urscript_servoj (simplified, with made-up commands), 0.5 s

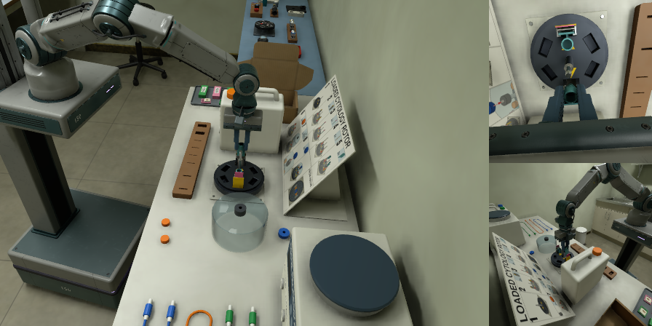R joints 20 60 35 71 144 -59 98, 698 -19 135, 0 -1 -100, -98 -20 0, 18. Torso joints 582. Base. Camera 903 -927 857, -16 75 -65, 97 25 6
servoj([0.3493, 1.0534, 0.6033, 1.2432, 2.5157, -1.0267, 1.7044])
rq_move(213)
set_torso([0.582])
set_base([0.000, 0.000, 0.0000])

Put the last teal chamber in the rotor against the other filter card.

servoj([0.3443, 1.0620, 0.6006, 1.2458, 2.5110, -1.0164, 1.7091])
rq_move(223)
set_base([0.000, 0.000, -0.0003])
